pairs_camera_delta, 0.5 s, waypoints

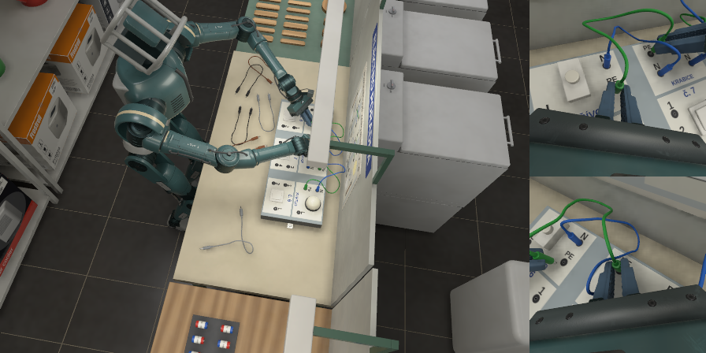R 246 -124 1767, 55 -3 83, 58 73 -36, 12. L 204 -242 1820, 53 74 41, -64 67 -38, 11. Base. Camera 1572, 3 -47 -88

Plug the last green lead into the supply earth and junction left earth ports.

R: position x=+0 y=-1 z=+0 rotation rx=-0.2 ry=-0.1 rz=+0.1 grip=-11 | L: position x=+5 y=+5 z=-1 grip=-11
